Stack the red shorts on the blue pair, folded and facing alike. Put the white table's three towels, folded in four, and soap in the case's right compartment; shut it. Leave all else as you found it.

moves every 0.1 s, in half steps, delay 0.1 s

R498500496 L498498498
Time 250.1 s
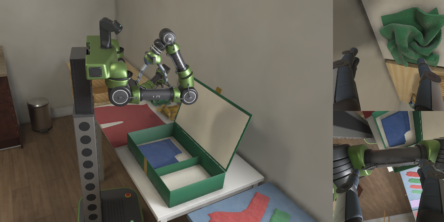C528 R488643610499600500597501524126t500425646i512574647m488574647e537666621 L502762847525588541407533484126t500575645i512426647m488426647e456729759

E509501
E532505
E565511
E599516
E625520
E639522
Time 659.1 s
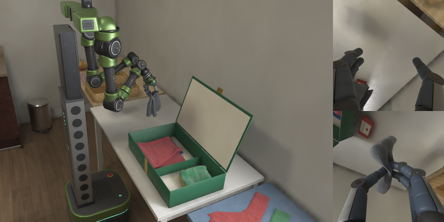C528 R484723735510598517408503539003t500490644i512511646m488509646e424710667 L453732811500600500560500580111t500565646i512436647m488436647e372710761

R530470430496504498500 L520510452500510500500
R531472428496504498500 L524510443500512500500
R530474426496506498500 L526512433500512500500
R530474426 L529514427500512500500
R528476425496506498500 L531516422498510499500
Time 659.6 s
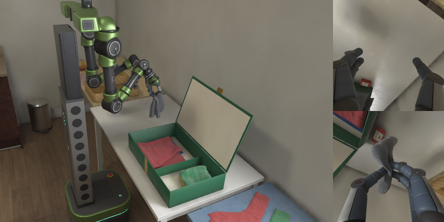C528 R490717720512598515409504542003t500490644i512510646m488509646e423710664 L458734801499600501566500575111t500565646i512436647m488436647e371710760

R528478425496506498500 L534516421498510499500
R528480425497506497500 L536518417498510499500
R527484427497506497500 L535518419500510500500
R526486428 L535516419500510500500
R525490432496506498500 L533516423500510500500
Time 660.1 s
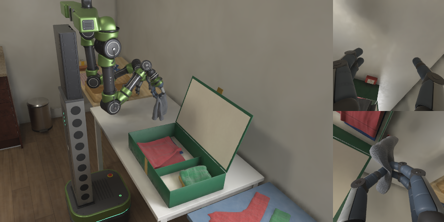C528 R496713705513598513411506545003t500490644i512510646m488509646e421710661 L466738784499600501571500570111t500565646i512436647m488436647e372710760

R525492437 L532516426498510499500
R523496440496506498500 L529516432498510499500
R521496444498508499500 L529514436499510497500
R521498446498508499500 L528514438501508498500
R519498449497508501500 L528512440500508500500
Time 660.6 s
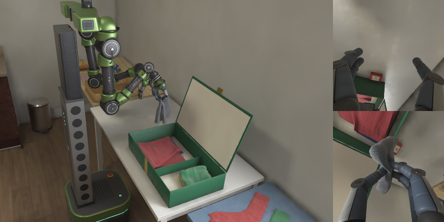C528 R502712692514598511413507549003t500490644i512510646m488509646e419710660 L473741770500600500576500565111t500565646i512436647m488436647e376710759

R518498451497508501500 L527512442500508500500
R517498453499508502500 L526512444498508499500
R517498453500508500500 L525512445498506499500
R516498455500508500500 L522514446498506499500
R515498458498508499500 L524512447500506500500
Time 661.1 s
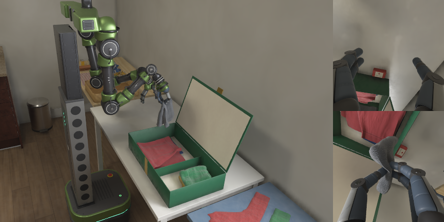C528 R506712683513599510415506553003t500490644i512510646m488509646e420710661 L478744759500600501579500561111t500565646i512436647m488436647e381709758

R514498460498508499500 L522512448500506500500
R513500462498506499500 L523510451500506500500
R513500462498506499500 L520510452498506499500
R510500463499506502500 L519510454498506499500
R510498465499508502500 L518510456498506499500
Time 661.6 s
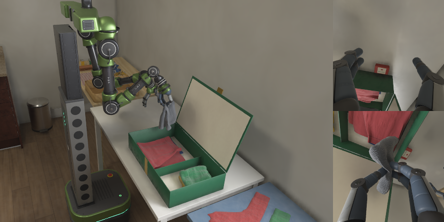C528 R510712674514599508418507557003t500490644i512510646m488509646e421710661 L483747747500600500582500557111t500565646i512436647m488436647e386709756

R511498467 L520510456500506500500
R510498469498506499500 L519510458500506500500
R509498471498506499500 L519508458
R509498471500506500500 L517508459501504498500
R508498473500506500500 L516510461500504500500
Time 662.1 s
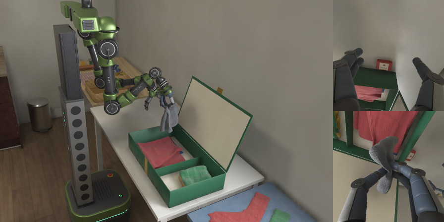C528 R512712667513599507421506561003t500490644i512510646m488509646e423710662 L488749738499600500584500554111t500565646i512436647m488436647e391707753

R508498473500506500500 L516508461498506499500
R507498475500506500500 L518510462498506499500
R507498475499506502500 L517508464
R508498477497506501500 L517508464500504500500
R505498485 L509506476
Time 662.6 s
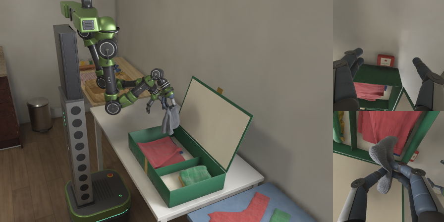C528 R514712662512599507423505564003t500490644i512510646m488509646e425710662 L492751730500600500586500551111t500565646i512436647m488436647e396706750

R502498492 L504502486
hold
hold
hold
hold
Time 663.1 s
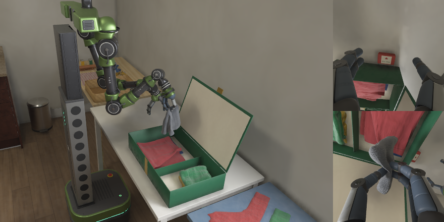C528 R515712660512599506424506564003t500490644i512510646m488509646e426710662 L493752727499600500586500550111t500565646i512436647m488436647e398705749

hold
R495496502 L497500503
L496500505
hold
hold
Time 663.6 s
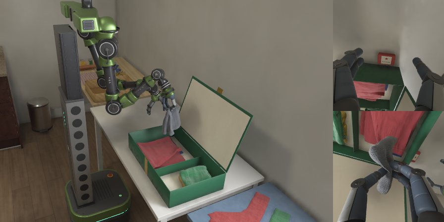C528 R515712660512599506424506564003t500490644i512510646m488509646e426710662 L493752728499600500586500550111t500565646i512436647m488436647e397705749

hold
hold
hold
hold
hold
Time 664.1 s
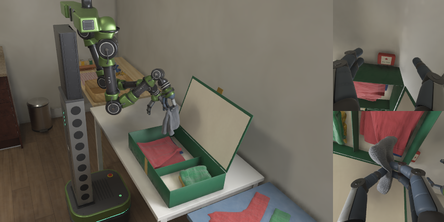C528 R515712660512599506424506564003t500490644i512510646m488509646e426710662 L493752728499600500586500550111t500565646i512436647m488436647e397705749

hold
hold
hold
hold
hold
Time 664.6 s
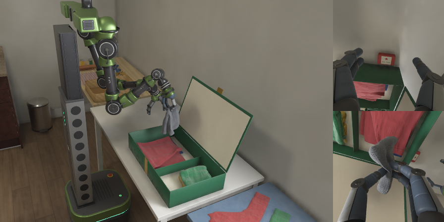C528 R515712660512599506424506564003t500490644i512510646m488509646e426710662 L493752728499600500586500550111t500565646i512436647m488436647e397705749

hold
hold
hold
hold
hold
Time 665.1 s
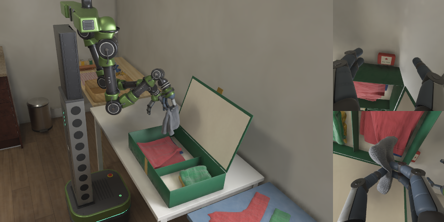C528 R515712660512599506424506564003t500490644i512510646m488509646e426710662 L493752728499600500586500550111t500565646i512436647m488436647e397705749

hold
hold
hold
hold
L502502490
L507508481501502498500
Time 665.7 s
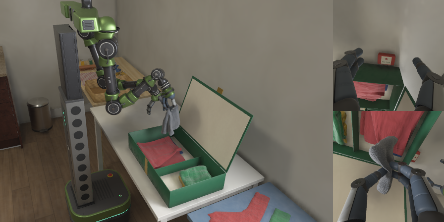C528 R515712660512599506424506564003t500490644i512510646m488509646e426710662 L493752728499600500586500550111t500565646i512436647m488436647e397705749

L511514472
L512518470
L514518469
L515522467498502499500
L515526467
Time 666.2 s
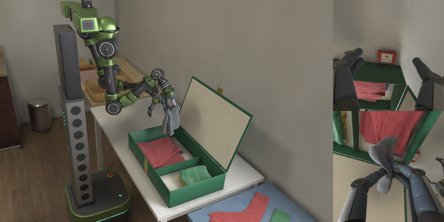C528 R515712660512599506424506564003t500490644i512510646m488509646e426710662 L495755724500600501587500550111t500565646i512436647m488436647e400704747

L515530467
L515534467
L512538468500502500500
L512540470
L510544474
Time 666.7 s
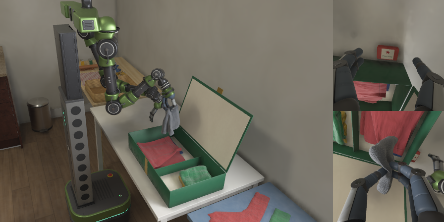C528 R515712660513599506424506564003t500490644i512510646m488509646e426710662 L499761717500600500587500549111t500565646i512436647m488436647e405702743

L509548476
L507552479
L506552483499500497500
L503550488
L501548494
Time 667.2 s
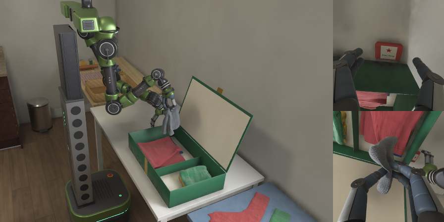C528 R515712660512599506424506564003t500490644i512510646m488509646e426710662 L501772711500600500588500548111t500565646i512436647m488436647e410699739

L499544497
L498542499
L498538499
L500534500
L497532501
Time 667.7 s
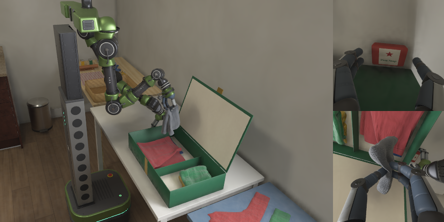C528 R515712660513599506424506564003t500490644i512510646m488509646e426710662 L502782710500600500588500548111t500565646i512436647m488436647e413697737

L497522501
hold
hold
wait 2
Lt500493500i500508500m500509500
Lt500489500i500512500m500512500
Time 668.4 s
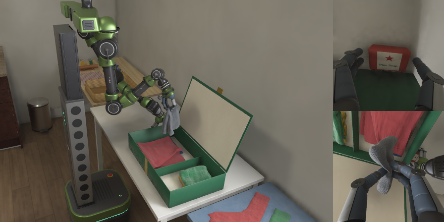C528 R515712660512599506424506564003t500490644i512510646m488509646e426710662 L502786710501600500588499548111t500565646i512436647m488436647e415695736

Lt500489500i500511500m500512500
Lt500489500i500511500m500512500
Lt500489500i500511500m500510500
Lt500501500i500505500m500501500
Lt500498500i500501500m500502500
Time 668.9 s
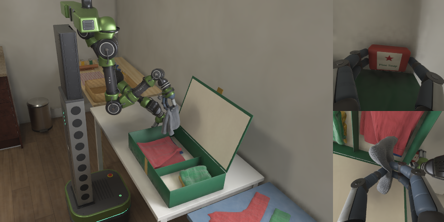C528 R515712660512599506424506564003t500490644i512510646m488509646e426710662 L502786710501600500588500548086t500553646i512451647m488450646e415695736

Lt500492500i500505500m500506500
Lt500485500i500508500m500510500
Lt500485500i500510500m500511500
Lt500485500i500511500m500513500
Li500512500
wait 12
L497482501
L497464503
L497450503
L496446505
